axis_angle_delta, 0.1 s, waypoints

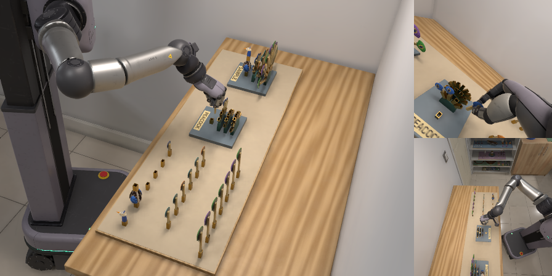R 508 -226 144, 7 20 -98, 92 -39 -1, 0, tips 13 30 104, 14 46 106, 6 38 53, -8 36 47. Base. Camera 447 -1345 1015, 3 74 -67, 100 1 6

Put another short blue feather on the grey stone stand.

position: 1.8 2.3 -0.7; rotation: 0.68 -0.73 0.07 0.5; gripper: 0.1; thumb: 0.1 1.1 -0.4; index: 0.2 -1.0 -0.5; middle: 0.0 0.0 0.0; ring: 0.0 0.0 0.0
base: 0.1 0.0 0.0
